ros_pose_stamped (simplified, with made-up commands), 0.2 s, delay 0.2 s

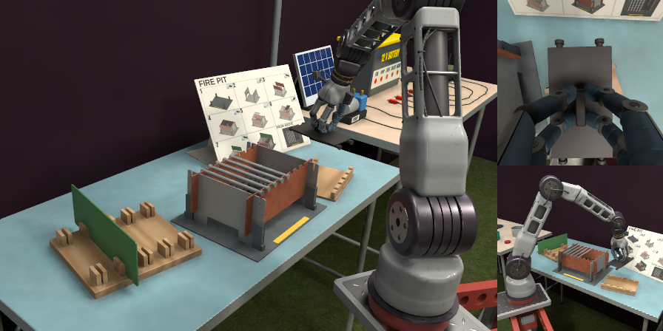R 196 -567 184, 10 -27 -96, -93 -37 1, 5, tips 18 -10 146, 18 11 146, -18 11 146, -18 -10 146. Base. Camera 972 585 681, -39 -82 -42, -91 41 6
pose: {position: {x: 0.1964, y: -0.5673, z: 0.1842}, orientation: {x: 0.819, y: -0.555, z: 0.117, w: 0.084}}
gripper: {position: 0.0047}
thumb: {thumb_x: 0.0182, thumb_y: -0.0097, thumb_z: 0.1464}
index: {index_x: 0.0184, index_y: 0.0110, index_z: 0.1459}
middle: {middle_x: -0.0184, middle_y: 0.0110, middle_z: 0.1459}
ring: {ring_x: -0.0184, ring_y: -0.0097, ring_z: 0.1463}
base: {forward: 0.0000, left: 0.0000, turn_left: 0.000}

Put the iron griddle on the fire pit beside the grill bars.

pose: {position: {x: 0.2880, y: -0.5315, z: 0.2058}, orientation: {x: 0.838, y: -0.527, z: 0.121, w: 0.077}}
gripper: {position: 0.0000}
thumb: {thumb_x: 0.0182, thumb_y: 0.0214, thumb_z: 0.1272}
index: {index_x: 0.0184, index_y: -0.0285, index_z: 0.1177}
middle: {middle_x: -0.0184, middle_y: -0.0286, middle_z: 0.1179}
ring: {ring_x: -0.0184, ring_y: 0.0312, ring_z: 0.1173}
base: {forward: 0.0001, left: 0.0000, turn_left: 0.000}
